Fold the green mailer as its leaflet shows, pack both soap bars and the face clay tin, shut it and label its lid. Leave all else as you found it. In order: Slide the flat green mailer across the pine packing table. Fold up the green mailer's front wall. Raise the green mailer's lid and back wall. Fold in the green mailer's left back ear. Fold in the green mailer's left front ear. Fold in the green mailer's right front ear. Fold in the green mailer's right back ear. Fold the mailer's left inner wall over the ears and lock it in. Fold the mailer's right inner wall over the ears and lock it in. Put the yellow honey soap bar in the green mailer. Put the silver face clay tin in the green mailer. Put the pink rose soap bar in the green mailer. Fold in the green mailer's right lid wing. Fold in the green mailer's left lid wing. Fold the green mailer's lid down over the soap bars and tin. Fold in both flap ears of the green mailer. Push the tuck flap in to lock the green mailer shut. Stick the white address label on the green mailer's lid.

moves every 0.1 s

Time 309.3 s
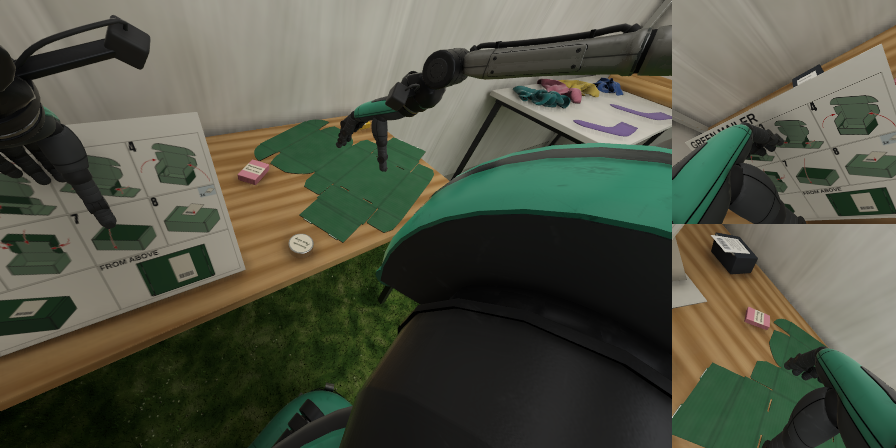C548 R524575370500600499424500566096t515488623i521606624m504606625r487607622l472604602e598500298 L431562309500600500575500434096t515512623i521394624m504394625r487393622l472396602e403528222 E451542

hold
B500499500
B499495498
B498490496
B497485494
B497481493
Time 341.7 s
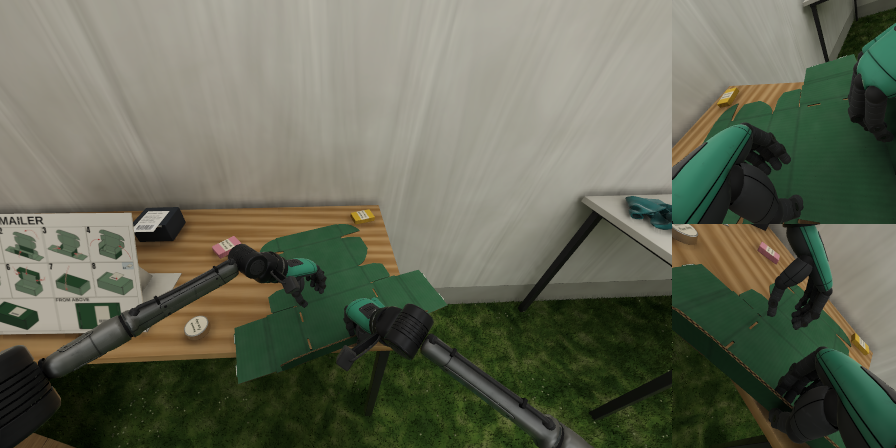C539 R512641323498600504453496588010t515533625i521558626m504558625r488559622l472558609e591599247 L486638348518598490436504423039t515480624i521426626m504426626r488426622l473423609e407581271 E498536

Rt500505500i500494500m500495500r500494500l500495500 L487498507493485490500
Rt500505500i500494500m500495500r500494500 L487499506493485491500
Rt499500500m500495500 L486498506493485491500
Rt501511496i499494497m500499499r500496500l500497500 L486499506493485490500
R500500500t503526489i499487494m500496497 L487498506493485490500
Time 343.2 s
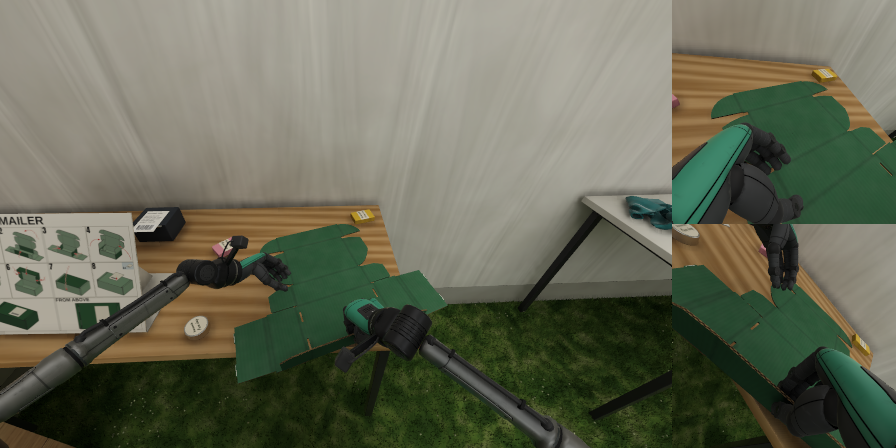C539 R512642323498600504453496588000t516540624i521553626m504551624r487549622l472549609e591599247 L467634358573568495510482402039t515480624i521426626m504426626r488426622l473423609e400584259 E498536

L488499505493485490500
L488498504493485491500
L488499504492486491500
L488498505493486490500
L488498504493485490500
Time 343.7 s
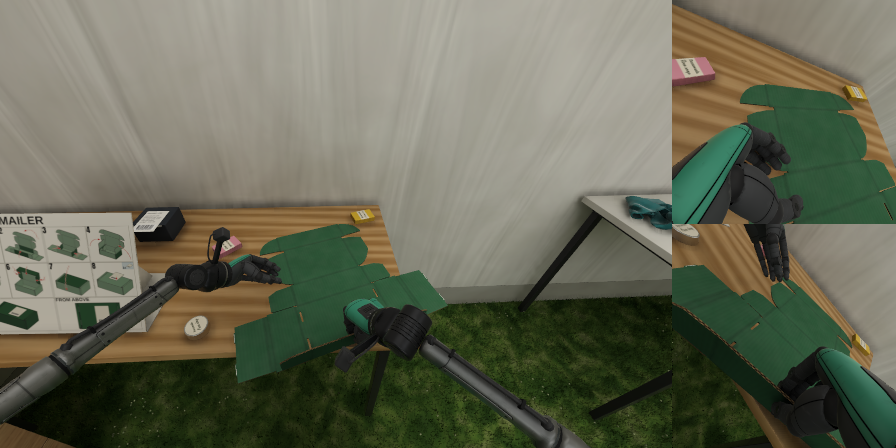C539 R512641323498600504453496588000t516540624i521553626m504551624r487549622l472549609e591599247 L461633361584554508530465411039t515480624i521426626m504426626r488426622l473423609e398584257 E498536

L488499504493485490500
Rt503535481m501492496r502493497 L489499504493485491500
L489499504493486491500
L489498504493486490500
L488498505493485490500
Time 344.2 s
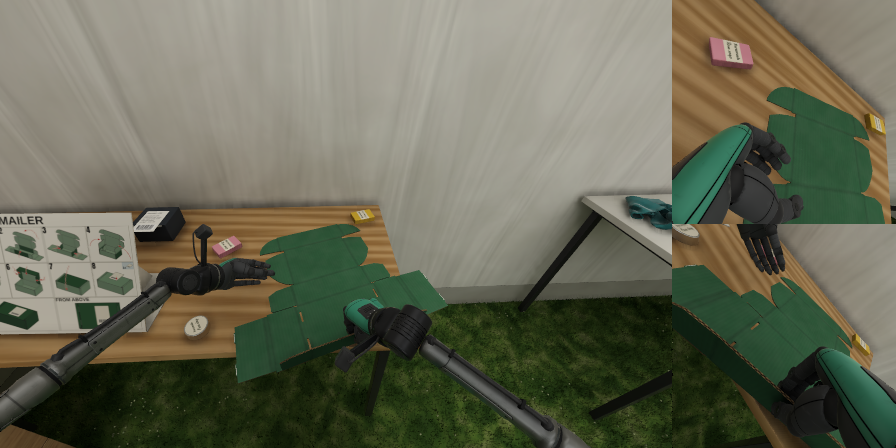C539 R512641323498600504453496588000t516540624i521553626m504551624r488549622l472549609e591599247 L455631364588541525545448427039t515480624i521426626m504426626r488426622l473423609e397586254 E498536

R500500500499501500500 L489498504493485490500
L489498504493485491500
L490499504493485491500
L490498504493486490500
L490497504493486490500
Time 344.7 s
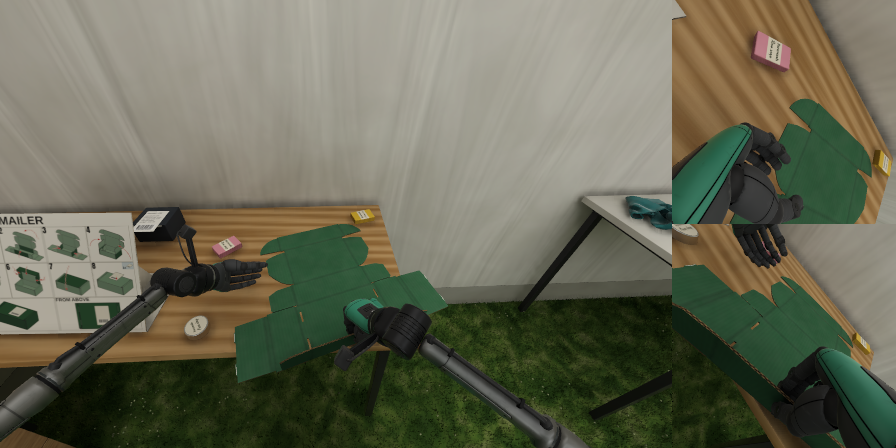C539 R512642323498600503453497588000t516540624i521553626m504551624r488549622l472549609e590599247 L449630367585530544551431448039t515480624i521426626m504426626r488426622l473423609e398588251 E498536

L489498504493485490500
L490498504493485491500
L490498504493485491500
L490498504493485490500e503502501
L490498504493486490500
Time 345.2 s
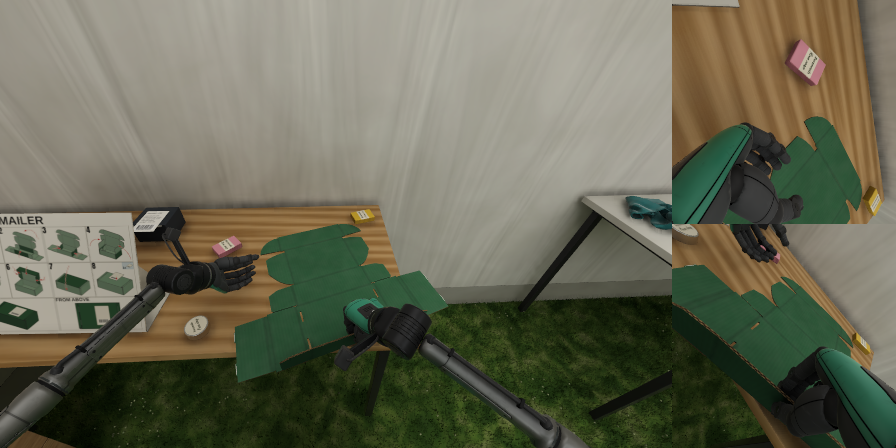C539 R512642323498600503453497588000t516540624i521553626m504551624r488549622l472549609e590599247 L443629370575523562548417472039t515480624i521426626m504426626r488426622l473423609e400590250 E498536

L492497504494488492500
L494498503495491494500
hold
hold
hold
Rt503534481r501492496
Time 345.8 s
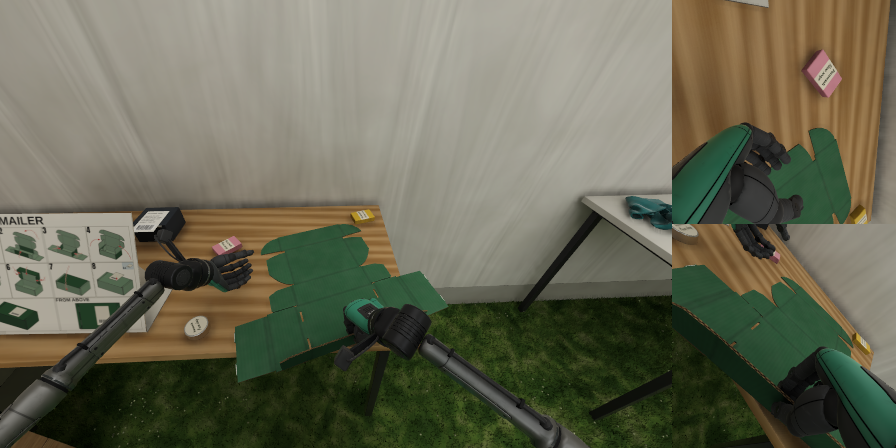C539 R512642323498600503453497588000t516540624i521553626m504551624r488548622l472549609e590599247 L440628371568521570544411484039t515480624i521426626m504426626r488426622l473423609e402591251 E498536

hold
R500499499
R500499498
hold
hold
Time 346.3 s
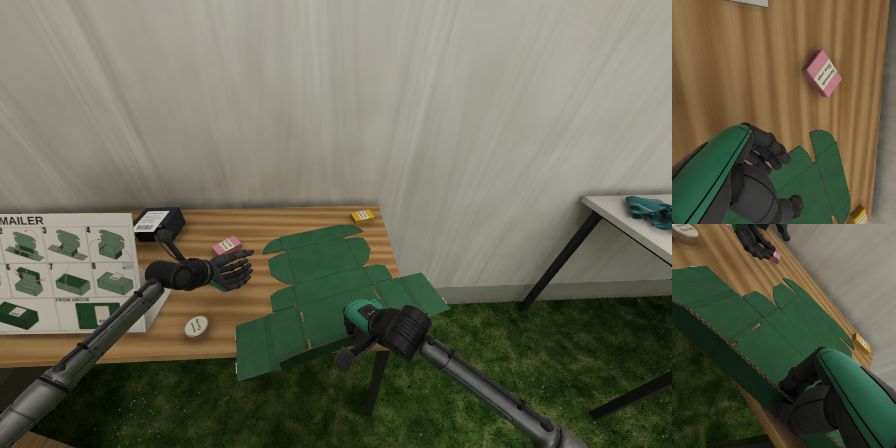C539 R512642322498600503453497588000t516540624i521553626m504551624r487548622l472549609e591599246 L440628371568521570544411484039t515480624i521426626m504426626r488426622l473423609e402591251 E498536

R500484502499500499500
R499468506497500499500
R497457509496500499500
R496455510495501498500 L500501501
R495454512495501498500 L501507506498501499500
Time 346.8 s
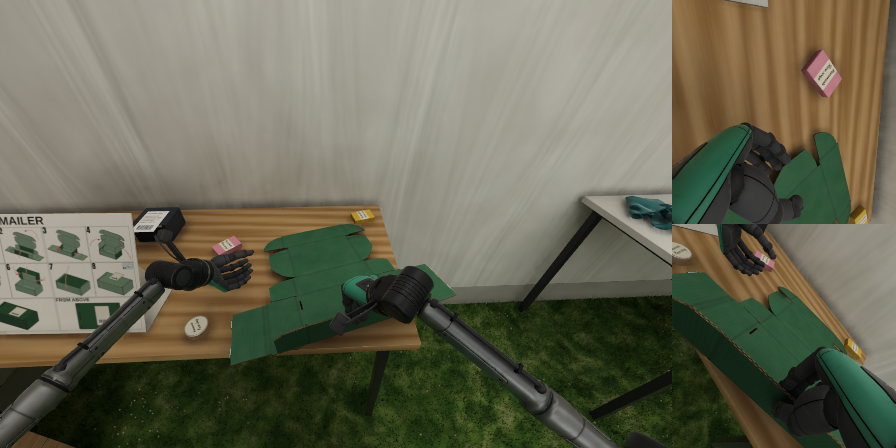C539 R511624326500600497453503588000t516540624i521553626m504551624r487548622l472549609e588598255 L440629372568521570544411484039t515480624i521426626m504426626r488426622l473423609e402591251 E498536

R495454514496500498500t502533482i498477488 L502514511495501497500
R494455515496500498500 L502523518491502495500
R494458516496500498500 L505527522490503494500
R496469513497500499500 L514521522492504494500
R497482507498500499500 L524513518496504496500
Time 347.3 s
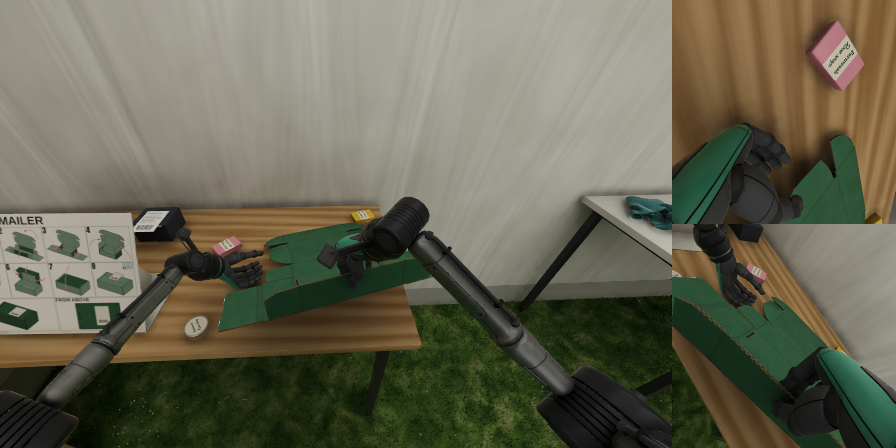C539 R509604332503599490453510588000t516541624i521553626m504551624r487548622l472549609e579593271 L445640381574523563534406494039t515480624i521426626m504426626r488426622l473423609e411590264 E498536

R499493502 L532505514499504498500
R500497500 L535501512500504499500
L534500512501504500500
R501502499 L530500511501503500500
R502512495501501501500 L518500507500502499500
